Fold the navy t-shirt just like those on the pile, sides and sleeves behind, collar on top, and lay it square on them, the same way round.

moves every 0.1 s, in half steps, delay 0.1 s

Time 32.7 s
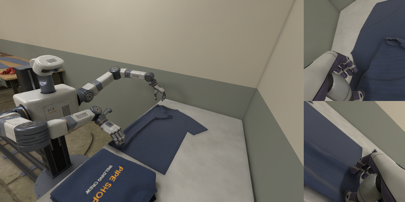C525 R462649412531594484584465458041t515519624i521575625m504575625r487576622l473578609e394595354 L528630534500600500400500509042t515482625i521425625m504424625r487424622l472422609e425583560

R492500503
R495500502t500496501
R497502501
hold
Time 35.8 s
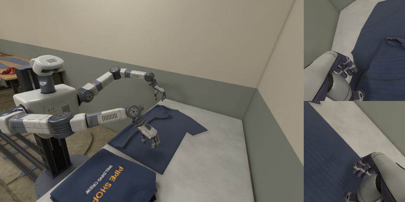C525 R508641403500600500596499472043t515518624i521575625m504575625r487576622l473578609e406601382 L528630534500600501400500509042t515482625i521425625m504424625r487424622l472422609e425583560

hold
hold
hold
B502500498
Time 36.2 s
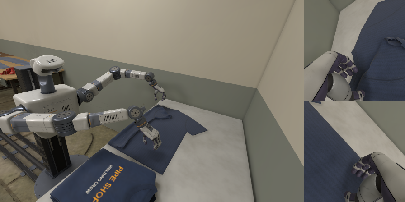C525 R510642402499600500596500473043t515518624i521575625m504575625r487576622l473578609e407602386 L528630534500600500400500509042t515482625i521425625m504424625r487424622l472422609e425583560

B512500491
R501500498 B528501479
B542502469
B545503467
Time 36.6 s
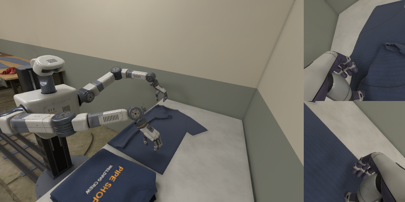C525 R512640396500600499595499470043t515518624i521575625m504575625r487576622l473578609e409602381 L533629527501600500401501512042t515482625i521425625m504424625r487424622l472422609e432583556

B537503472
B521502484
hold
hold
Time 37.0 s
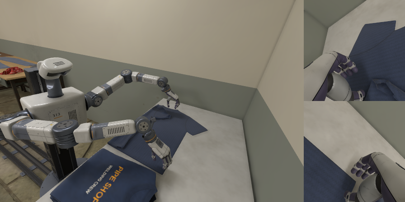C525 R522642374499600500593501462043t515518624i521575625m504575625r487576622l473578609e417602368 L554630503500600501402500520042t515482625i521425625m504424625r487424622l472422609e454583540

hold
hold
hold
hold
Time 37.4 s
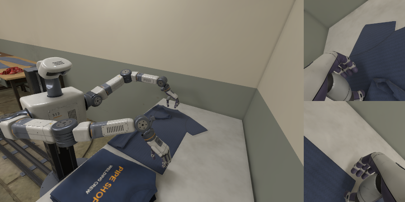C525 R521641375500600500593500463043t515518624i521575625m504575625r487576622l473578609e417602369 L553629504500600500402500519042t515482625i521425625m504424625r487424622l472422609e453583541

hold
hold
L501500503
L504498511501500498500
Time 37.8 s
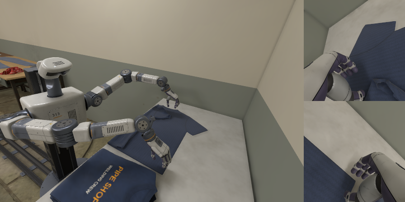C525 R521641375500600500593500462043t515518624i521575625m504575625r487576622l473578609e417602369 L553630504500600500402500519042t515482625i521425625m504424625r487424622l472422609e453583541

L505496522502502496500e497520512
L508496533504502493500e496532518
L511498541504502491500e498546521
L516500550504502491500e498554521
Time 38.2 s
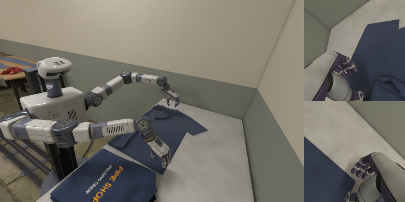C525 R521641375500600500593500462043t515518624i521575625m504575625r487576622l473578609e417602369 L554629509503600502402503520042t515482625i521425625m504424625r487424622l472422609e453586543

L517504555507504490500e502564519
L519508556507504490500e504572515
L521514553509504491500e509582509
L524520547509504491500e519590503
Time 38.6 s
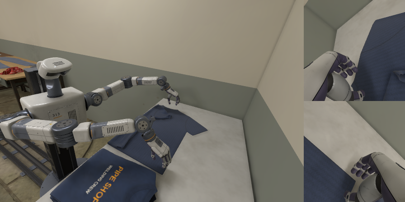C525 R521642375500600500593500462043t515518624i521575625m504575625r487576622l473578609e417602369 L557629518509599505403508522042t515482625i521425625m504424625r487424622l472422609e453598547

L528528538511504492500e527592486
L531532522512506495500
L535532506513508495500e545588458
L538528485513510497500e551582442
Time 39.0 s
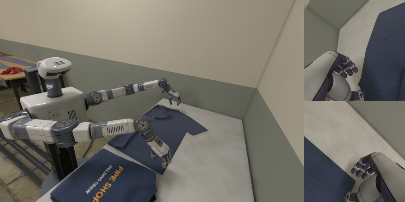C525 R521641375500600500593500462043t515518624i521575625m504575625r487576622l473578609e417602369 L564635526515598511404512527042t515482625i521425625m504424625r487424622l472422609e457616545

L541522467513510497500e556566432
L541514449513512500500e559552420
L540502433513514500500e560540409
L537488420515516501500e561522403
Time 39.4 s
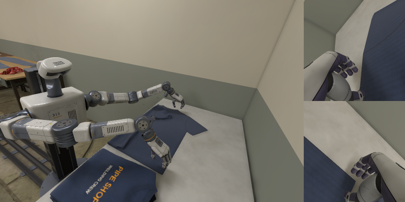C525 R521641375500600500593500462043t515518624i521575625m504575625r487576622l473578609e417602369 L572638519517597518407510535042t515482625i521425625m504424625r487424622l472422609e468629532

L535474410515518501500e556506399
L529460405516518499500e551494400
L522452406516518499500e547480405
L515444410516518499500e538474409
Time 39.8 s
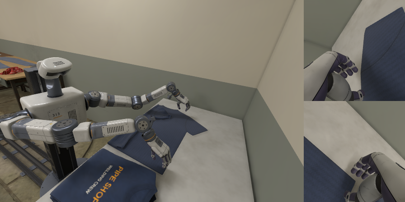C525 R521641375500600500593500462043t515518624i521575625m504575625r487576622l473578609e417602369 L578633502520595525412506546042t515482625i521425625m504424625r487424622l472422609e478631513

L510440416514516498500e532468416
L506440425514514498500e525464427
L500444436512512499500e516468436
L499452448510510498500e511472450
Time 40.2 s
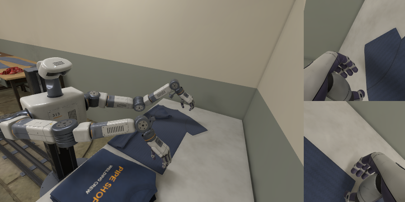C525 R521641375500600500593500462043t515518624i521575625m504575625r487576622l473578609e417602369 L580621487524592532417502555042t515482625i521425625m504424625r487424622l472422609e485626496

L497464461507506499500e508478461
L498476477505504498500
L499488488
hold
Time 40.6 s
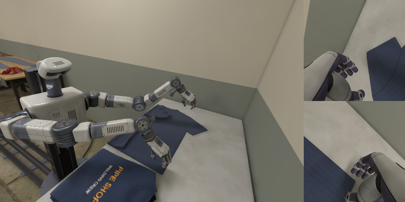C525 R521641375500600500593500462043t515518624i521575625m504575625r487576622l473578609e417602369 L579615480526590535419500559042t515482625i521425625m504424625r487424622l472422609e486621488

hold
hold
L504506495500502500500
L508514493503504499500
L516524486504506495500
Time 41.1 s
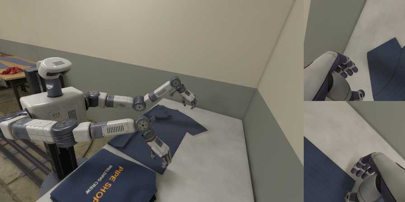C525 R521641375500600500593500462043t515518624i521575625m504575625r487576622l473578609e417602369 L579615480526590535420500559042t515482625i521425625m504424625r487424622l472422609e486621488

L522532482505508494500
L528540476506510492500
L530546475509512491500
L535552470510514489500
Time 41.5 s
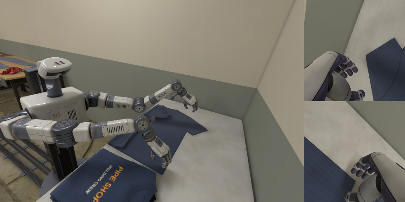C525 R521641375500600500593500462043t515518624i521575625m504575625r487576622l473578609e417602369 L583620477531588537423501563042t515482625i521425625m504424625r487424622l472422609e486624487

L537554469510514489500
L538556468510514489500
L536556467510514489500
L536554468510514489500
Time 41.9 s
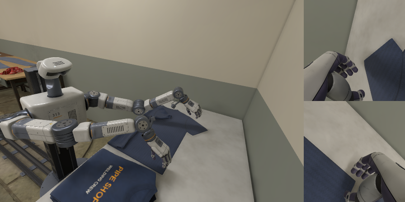C525 R521641375500600500593500462043t515518624i521575625m504575625r487576622l473578609e417602369 L590629472539583539428502569042t515482625i521425625m504424625r487424622l472422609e486628485

L534548472509514491500
L528542476509512491500
L524536478506510492500
L520530483505508494500
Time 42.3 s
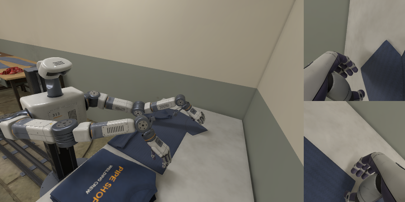C525 R521641375500600500593500462043t515518624i521575625m504575625r487576622l473578609e417602369 L597639465549577540435501576042t515482625i521425625m504424625r487424622l472422609e485629481

L515522487503506495500
hold
hold
L500500500
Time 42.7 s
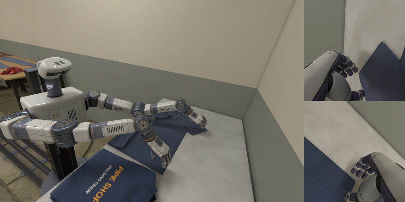C525 R521641375500600500593500462043t515518624i521575625m504575625r487576622l473578609e417602369 L600644463553575540439502579042t515482625i521425625m504424625r487424622l472422609e485630480

hold
hold
hold
Le504492515
Le505486527
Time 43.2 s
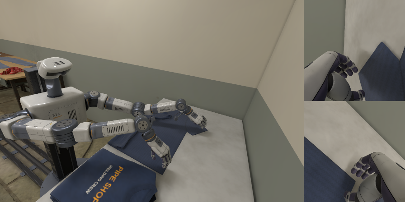C525 R521641375500600500593500462043t515518624i521575625m504575625r487576622l473578609e417602369 L600644462553575540439502579042t515482625i521425625m504424625r487424622l472422609e485630480

Le505482531
L501498503e503482526
Le502482523
Le502480523
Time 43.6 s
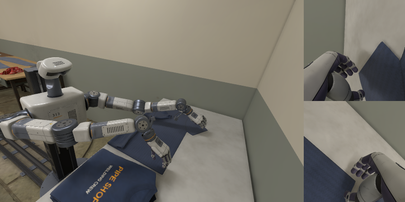C525 R521641375500600500593500462043t515518624i521575625m504575625r487576622l473578609e417602369 L600644463553575540439502579042t515482625i521425625m504424625r487424622l472422609e486627485

Le502478523
Le501478521
Le502476519
Le500476518
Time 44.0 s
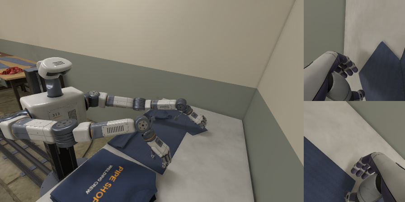C525 R521641375500600500593500462043t515518624i521575625m504575625r487576622l473578609e417602369 L600644462553574540439502579042t515482625i521425625m504424625r487424622l472422609e486623489

Le501474516
Le500476513
Le498476513
Le499474511
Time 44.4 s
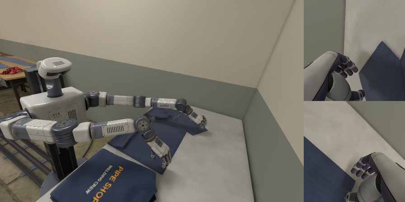C525 R521641375500600500593500462043t515518624i521575625m504575625r487576622l473578609e417602369 L600644463553574540439502579042t515482625i521425625m504424625r487424622l472422609e486618492

Le500472509
hold
Le500484500
L500500500
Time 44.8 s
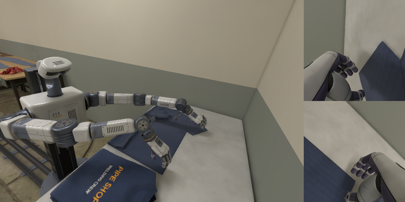C525 R521641375500600500593500462043t515518624i521575625m504575625r487576622l473578609e417602369 L600644462553575540439502579042t515482625i521425625m504424625r487424622l472422609e486614494

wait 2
L500500500
hold
R500502500 L500504500
R500506500 L501506498
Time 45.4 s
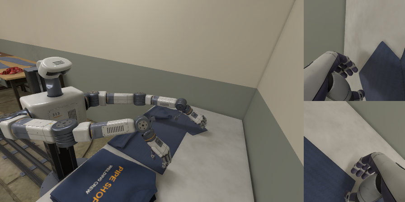C525 R521641375500600500593500462043t515518624i521575625m504575625r487576622l473578609e417602369 L600644463553575540439502579042t515482625i521425625m504424625r487424622l472422609e486613494

R500512500 L501508498
R500514500 L501510498499500497500
R500514500 L501510498
R500512500 L500510500496500498500
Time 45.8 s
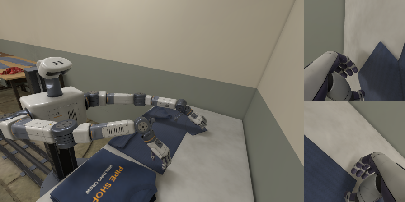C525 R521643375500600500593500462043t515518624i521575625m504575625r487576622l473578609e417602368 L601645462554574539439503579042t515482625i521425625m504424625r487424622l472422609e486614494

R500514500 L501508498
R500514500 L501510498498500499500
R500514500 L501510498499500497500
R500512500 L500510500
